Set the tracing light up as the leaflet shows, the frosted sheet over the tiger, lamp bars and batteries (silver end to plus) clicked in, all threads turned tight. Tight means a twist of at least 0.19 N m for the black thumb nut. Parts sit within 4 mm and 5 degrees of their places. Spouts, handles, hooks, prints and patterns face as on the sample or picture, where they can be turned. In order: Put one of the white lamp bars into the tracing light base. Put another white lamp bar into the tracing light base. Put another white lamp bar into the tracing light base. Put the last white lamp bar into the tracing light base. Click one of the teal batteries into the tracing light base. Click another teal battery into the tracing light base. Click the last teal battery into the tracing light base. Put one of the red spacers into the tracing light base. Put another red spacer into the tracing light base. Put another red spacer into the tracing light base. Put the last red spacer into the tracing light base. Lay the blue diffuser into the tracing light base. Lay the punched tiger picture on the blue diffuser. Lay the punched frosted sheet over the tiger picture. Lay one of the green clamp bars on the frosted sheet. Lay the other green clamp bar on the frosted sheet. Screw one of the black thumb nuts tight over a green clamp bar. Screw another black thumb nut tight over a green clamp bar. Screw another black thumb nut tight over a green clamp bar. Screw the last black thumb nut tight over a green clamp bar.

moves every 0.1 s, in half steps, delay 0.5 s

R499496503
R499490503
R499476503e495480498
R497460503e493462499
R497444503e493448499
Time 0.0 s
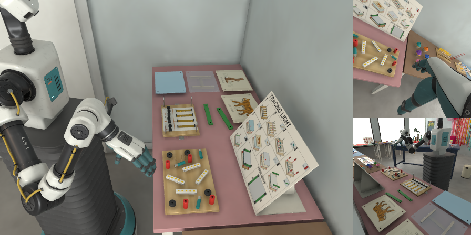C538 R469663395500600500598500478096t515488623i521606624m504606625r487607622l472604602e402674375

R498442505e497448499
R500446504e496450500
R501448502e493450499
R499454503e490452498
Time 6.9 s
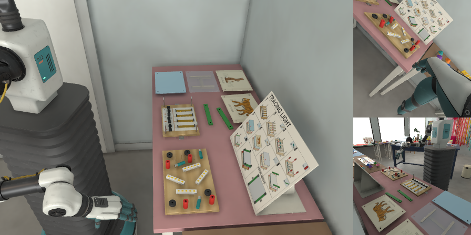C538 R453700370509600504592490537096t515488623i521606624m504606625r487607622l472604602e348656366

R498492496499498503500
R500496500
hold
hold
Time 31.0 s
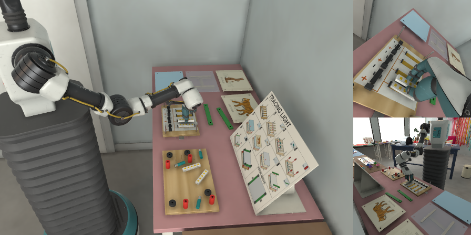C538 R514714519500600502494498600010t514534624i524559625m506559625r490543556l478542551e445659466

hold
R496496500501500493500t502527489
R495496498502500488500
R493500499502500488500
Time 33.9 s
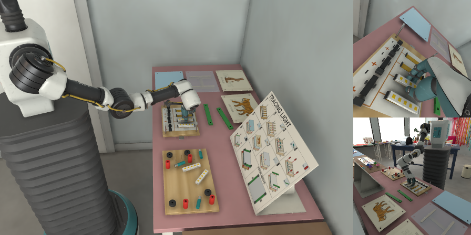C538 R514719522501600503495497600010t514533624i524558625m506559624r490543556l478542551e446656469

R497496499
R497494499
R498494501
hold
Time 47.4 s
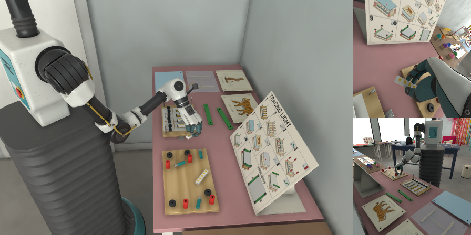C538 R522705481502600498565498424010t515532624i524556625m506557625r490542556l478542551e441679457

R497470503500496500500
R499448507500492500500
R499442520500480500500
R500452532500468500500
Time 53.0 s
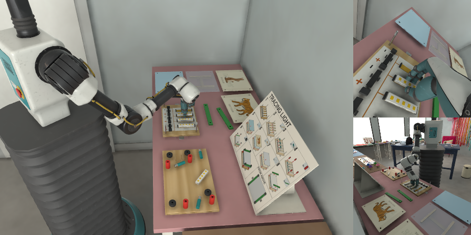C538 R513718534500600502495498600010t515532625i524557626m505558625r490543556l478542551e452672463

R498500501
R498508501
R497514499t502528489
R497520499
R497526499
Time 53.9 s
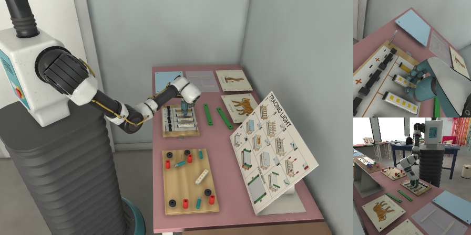C538 R513718534499600503495497600010t515532625i524556625m505557625r490543556l478542551e454671463

R497514497
R497506497
R497502499
R497500499
hold
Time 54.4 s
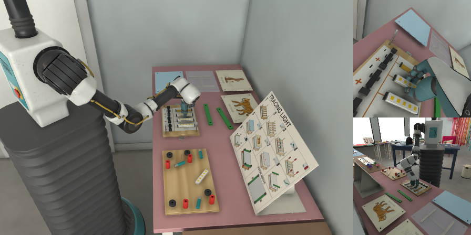C538 R513719534500600503495497600010t515531625i525556625m505557624r490543556l478542551e454671463

hold
R497496499
R497494499
R497494499
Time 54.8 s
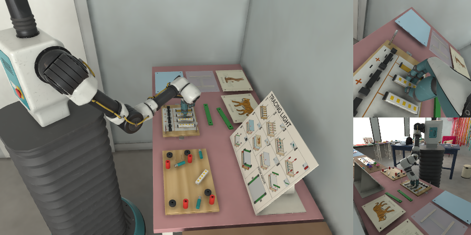C538 R513719534499600502495498600010t515531625i525556625m505557624r490543556l478542551e453671463

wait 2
Rt501515495i498493497m501494497
R497496499t500499500i500499500m500499500
Rt500498500i500502500m500502500
R497494499t500496500i500504500m499504500
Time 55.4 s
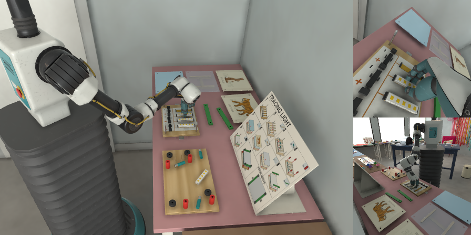C538 R513718534499600502495498600010t515532625i525556625m505557625r490543556l478542551e453671463

R497476497t500493499i501510499m499509499r500499502l500499501
R499456492t500495500i500511499m500509500r500498506l501498505
R503444475500494500500t500498500i499507500m501505500r500499504l500499504
R506448452500488500500t500501500i498502500r500498504l501498504
R511464422500480500500t500502500r500499505l500499504
R513482400500474500500i499499500l501499504
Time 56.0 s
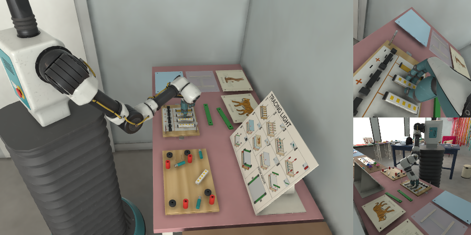C538 R513718534499600502495498600015t515529625i525559626m505560625r490543556l478542551e453671463

R514494388500472500500r500501503
R516496387500472500500r500500502
R514496386501470502500l500500501
R514496388501470502500
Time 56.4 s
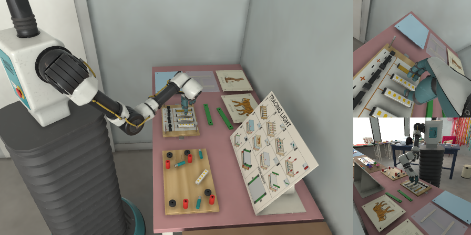C538 R514709527499600502490498599028t515525624i524568625m506567625r490541561l478539555e457673456

R515496385500470500500
R515498385500472500500
R515498385500472500500
R515498385498472501500
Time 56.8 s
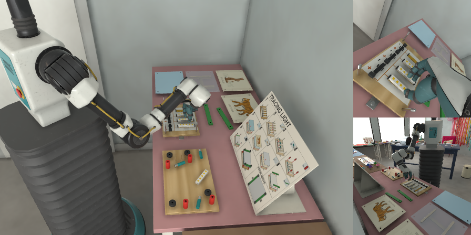C538 R517708506499600502472498596026t515526624i524568625m506567625r490540565l479539559e464673437

R515496385498470501500
R514498388500470500500
R516498387500470500500
R514498388500472500500
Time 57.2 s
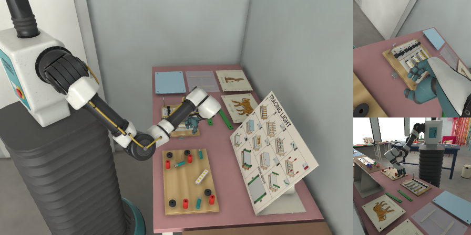C538 R521708483499600502453497588026t515526624i524567625m506567625r490540566l479539559e471667417

R515496390500472500500
R513498395500474500500
R512502409498476501500
R510510424498480501500
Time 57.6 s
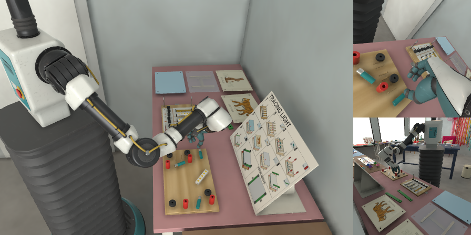C538 R524708461498600502436498577026t515526624i524567625m506567625r490540566l479539559e475658403

R505522450
R501530476500494500500
R497524493
hold
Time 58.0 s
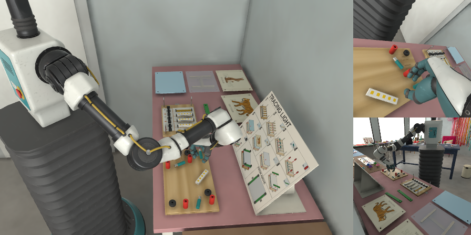C538 R527708442498600502424497565026t515526624i524567625m506567625r490540566l479539559e477651396

hold
hold
R497502503
R498508505499500498500
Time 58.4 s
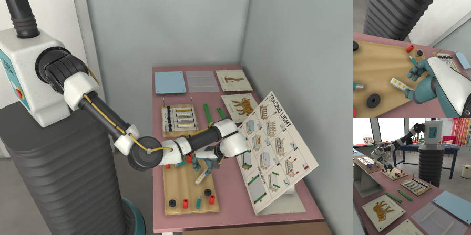C538 R528713430497600502418497558026t515526624i524567625m506567625r490540566l479539559e477651396

R498518505
R498524501
R496520502
R496512502
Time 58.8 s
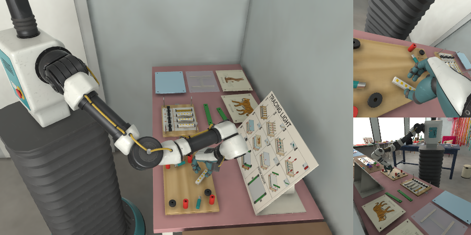C538 R528714430498600502418497558026t515526624i524567625m506567625r490540566l479539559e477651396

R498504501
hold
hold
hold
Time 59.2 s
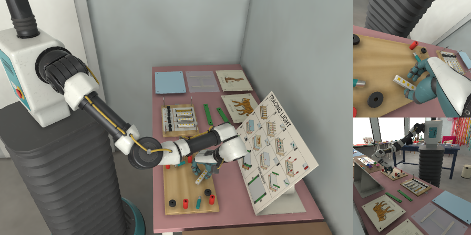C538 R528718431498600501418498558026t515526624i524567625m506567625r490540566l479539559e477654399

Rt500505500i500496500m501496500
hold
Ri500496500
Rt500506499i500496500m500496500
Ri500496500m500496500
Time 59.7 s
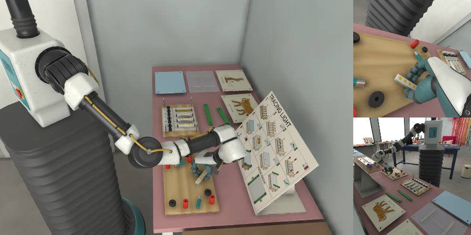C538 R528719431498600501418498558026t515527624i524567625m506567625r490540566l479539559e477654400

Rt500506499i500496500m500496500
Rt500505500i500495500m500496500
Rt499500500i500495500m500496500
Rt500506498i499498499m500499499
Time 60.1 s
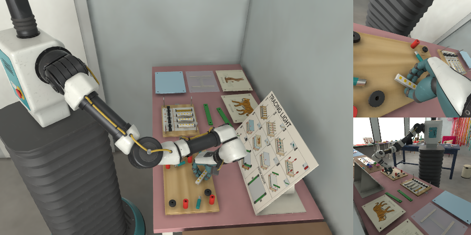C538 R529719431499600501418498558019t515528625i524563625m507563625r490540566l479539559e477654400

Rt501517494i498494497m499495497r500500498l500501498
Rt503528490i498490496m499491495r500500497l501500497
Rt503528488i498488495m499489494l501501497
Rt503527489i498487495m499488494r500500497l501501497
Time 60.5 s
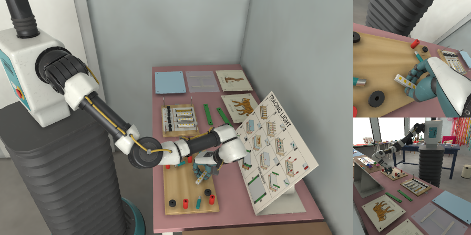C538 R529719431499600501418498558013t515530625i524559626m507559625r490540566l479539559e477654400

Rm499487494r500500497
Rl500500498
Rr500500497l500500498
hold
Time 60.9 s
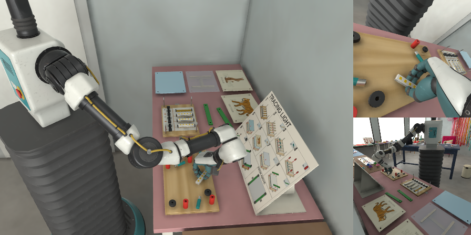C538 R529719431498600501418498558010t515533624i524559625m506559624r490540563l479539557e477654400

R496494502r500501497l500501498
R496480502
R496462506
R495444519500504500500r499501498l500501498
R493440540500508500500
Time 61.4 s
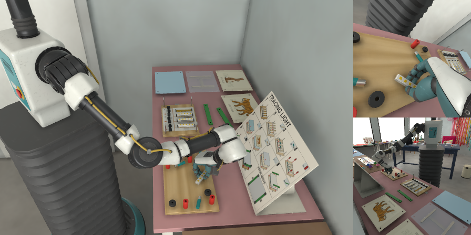C538 R528719431498600501418498558010t515533624i524558625m506559624r491540559l479540554e477654400

R489448567500516500500
R484464591500522500500r500502499
R480476610500524500500
R480482614500526500500
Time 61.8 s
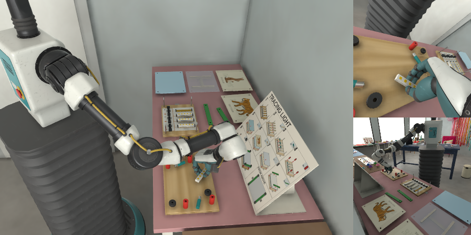C538 R528715431498600501418498558010t515533624i524558625m506559625r491541558l479541552e477653398

R482482620500526500500
R481484616500526500500
R481484616502526499500
R479484617502526499500
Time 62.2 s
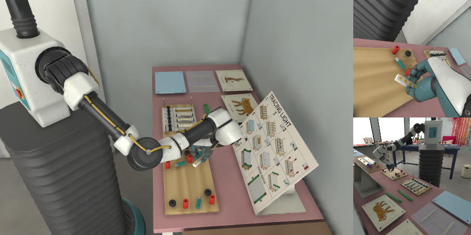C538 R526706448499600501427498568010t515533624i524558625m506559625r490543556l478542551e477653398

R482484618502526499500
R482484618500526500500
R481484616500526500500
R478484615499526498500
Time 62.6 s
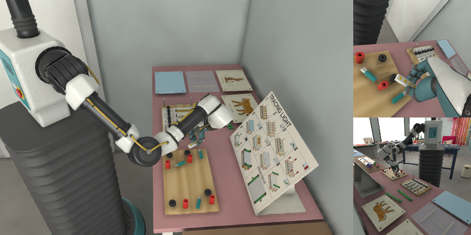C538 R523704468498600501438498579010t515533624i524558625m506559625r490543555l478542550e475659407

R479484617501526497500
R480484614501526497500
R481482616502526499500
R480484614500526500500
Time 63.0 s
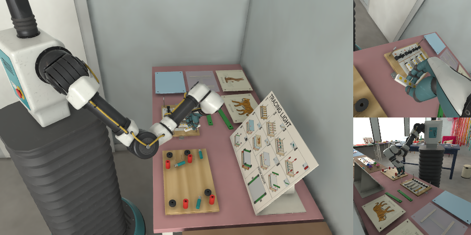C538 R519701494498600502455498589010t515533624i524558625m506559625r490543555l478542550e470669429

R480486614499526498500
R479494612499526498500
R482520603501524497500
R484548582502520499500
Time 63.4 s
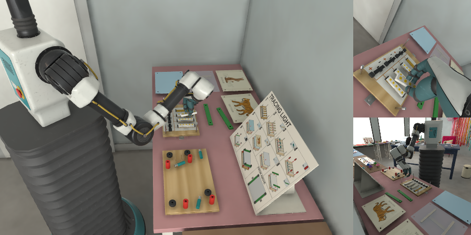C538 R516698517499600502472498596010t515533624i524558625m506559625r490543555l478542550e463671450

R489568548
R495572519
R498566501501502497500
R499552498
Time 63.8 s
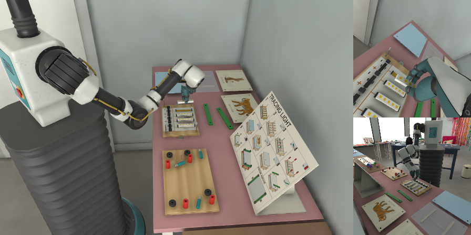C538 R513698536500600502487498599010t515533624i524558625m506559625r490543555l478542550e458668465

R497526499
R497508499
hold
hold
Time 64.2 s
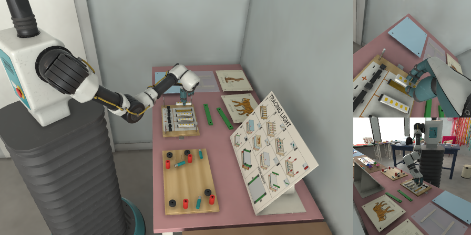C538 R512712545500600502494498600010t515533624i524558625m506559625r490543555l478542550e454666472

hold
Ri497486494
hold
R497498499
hold
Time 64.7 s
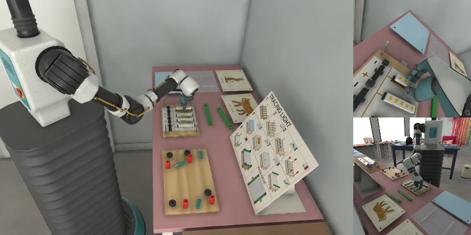C538 R512716545500600503494498600010t515533624i524558625m506559625r490543555l478542550e453667472

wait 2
R497498499499498509500
R497500499498498516500
R501500497499498513500
R502502499
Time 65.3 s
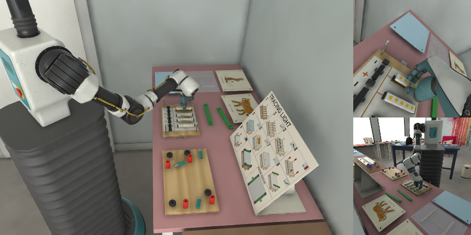C538 R512716545500600503494497600010t515533624i523558625m506558624r490543555l478542550e453667472

R497504499501500493500
R494502500501500487500
R493500499501500487500
hold
hold
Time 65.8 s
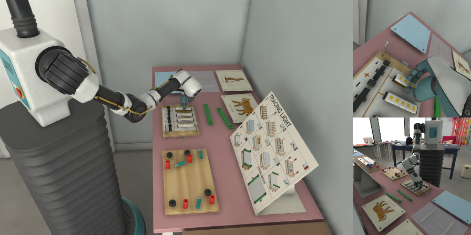C538 R512717544493600502493498600010t515533624i523558625m506558624r490543555l478542550e457664472

R498498501
hold
hold
R496498500500502500500
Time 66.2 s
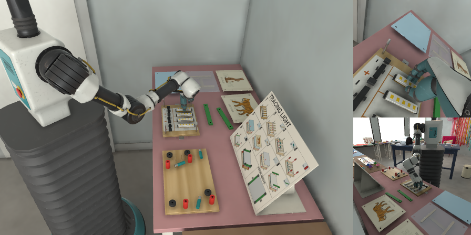C538 R512718544499600502493497600010t515533624i523558625m506558624r490543555l478542550e454666471

R496502500
R496510500
R497516499
R497522499
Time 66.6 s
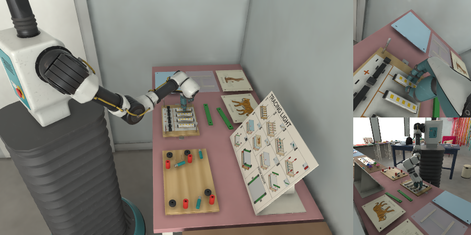C538 R512718544500600503493497600010t515533624i523558625m506558624r490543555l478542550e454666471

R497526499
R497528499
Rt503528489i499488496
R497524497
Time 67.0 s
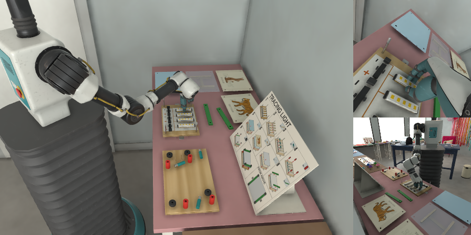C538 R512719544500600503494497600010t515533624i523558625m506558624r490543555l478542550e454667471

R497518497
R497508497
R495502498
R496500500
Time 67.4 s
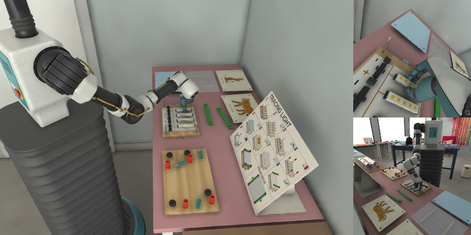C538 R512719545500600504494496600010t515533624i523557624m506558624r490543555l478542550e454666472

R496500500
hold
hold
R496496500
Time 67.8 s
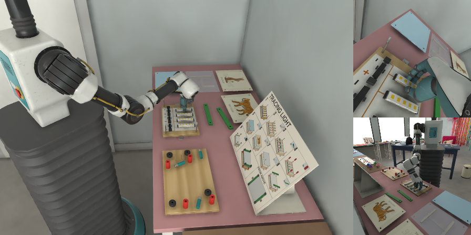C538 R512719544500600503494497600010t515533624i524558625m506558624r490543555l478542550e454666471

R496492500
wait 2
R496494500t502521492i498490496m500490495
R496496500t501507498i499496499m500497499
Rt500499500i500501500m500501500
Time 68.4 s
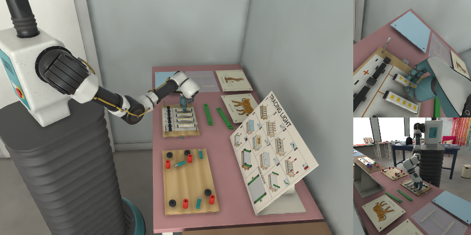C538 R512719544500600503494497600010t515533624i524558625m506558625r490543555l478542550e454667471

R496494500t500497500i500503500m499503500
R496482500t500495500i500505500m500505500
R497470499t500495500i500507500m500506500r500498504l500498504
R500458500t500497500i500505500l500499503
R498458501r500498507l501498506
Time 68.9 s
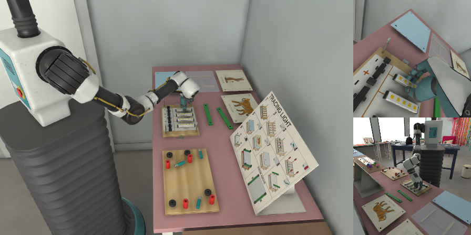C538 R512718544500600503494497600012t515532624i524559626m506559625r490543555l478542550e454667471

R498468501r500500504l500499503
Rr500500503
Rr500500502l500500502
Rr500500502
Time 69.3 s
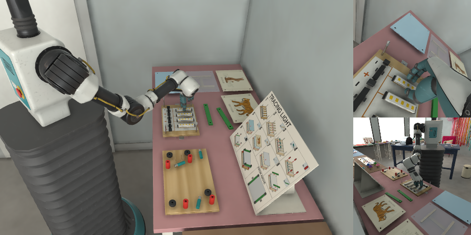C538 R512714544500600503494497600024t515527624i524566625m506565625r490541558l478540553e454667471

Rr500500502
Ri499502501
Rt500491502i498512502m499493496
Rt500477502i497525502m499481478
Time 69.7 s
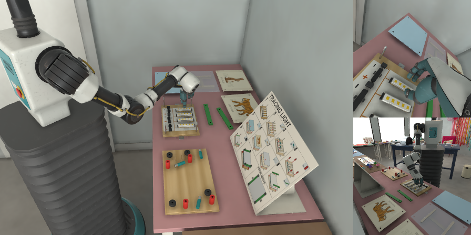C538 R512710544500600503494497600025t515527624i524566625m506566625r490541564l478539558e454666472

Rt500467500i496533499m499479462r500499501l501500501
Rt501470497i495527496m499485460
Ri497515496m500496473
Ri498506498m501499490l500500501
Rt500497499i497504498m501500495
Rm501500496
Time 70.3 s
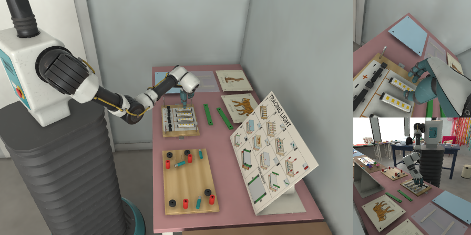C538 R512710544500600503494497600041t514512626i522585628m506552612r490541565l478539558e454666472

hold
hold
hold
hold
